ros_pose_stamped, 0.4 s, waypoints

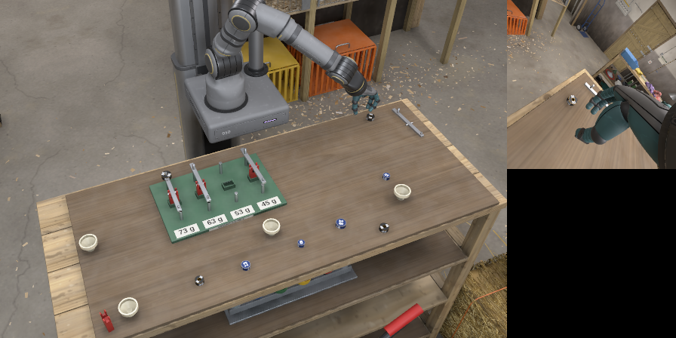R 343 357 96, -1 -1 -100, -6 100 -1, 37, tips 12 14 104, 20 64 105, 5 64 105. Base. Camera 1423 -440 1160, -65 26 -72, 37 93 -1
pose: {position: {x: 0.3430, y: 0.3569, z: 0.0956}, orientation: {x: 0.032, y: -0.999, z: 0.004, w: 0.004}}
gripper: {position: 0.0372}
thumb: {thumb_x: 0.0123, thumb_y: 0.0143, thumb_z: 0.1043}
index: {index_x: 0.0200, index_y: 0.0640, index_z: 0.1051}
middle: {middle_x: 0.0052, middle_y: 0.0642, middle_z: 0.1050}
base: {forward: 0.0000, left: 0.0000, turn_left: 0.000}

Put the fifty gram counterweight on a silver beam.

pose: {position: {x: 0.3093, y: 0.4178, z: 0.0536}, orientation: {x: 0.030, y: -1.000, z: 0.001, w: 0.001}}
gripper: {position: 0.0375}
thumb: {thumb_x: 0.0124, thumb_y: 0.0141, thumb_z: 0.1043}
index: {index_x: 0.0199, index_y: 0.0635, index_z: 0.1051}
middle: {middle_x: 0.0052, middle_y: 0.0643, middle_z: 0.1050}
base: {forward: 0.0000, left: -0.0001, turn_left: 0.000}
